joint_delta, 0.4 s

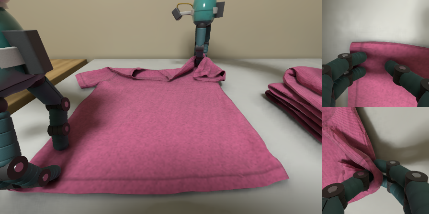R joints 121 40 -108 66 114 -73 64, 604 -116 51, -3 -6 -100, 95 -31 -1, 0, tips 0 -6 146, 12 5 147, -12 6 148. L joints 99 63 -84 143 -100 79 108, 292 136 19, -4 0 -100, 100 9 -4, 25, tips 0 22 145, 12 -20 147, -12 -21 147. Torso joints 412. Base. Head 0 34. Camera 188 0 160, 83 0 -56, 0 -100 0

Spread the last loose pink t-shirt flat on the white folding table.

R464453514380526454444501t500532479i500475486m500474485 L499500499499500499499502t500502500i500500500m500501500
